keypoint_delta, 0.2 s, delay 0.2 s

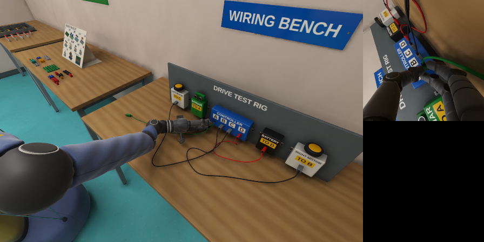R 123 579 613, 97 11 21, -21 78 59, 0, tips 0 -8 176, 15 14 178, -15 3 175. Base. Camera 648, -1 67 74, 100 1 0

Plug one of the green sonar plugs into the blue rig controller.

R512499512499501500499501500t500510495i500482492m500497498 B500500500
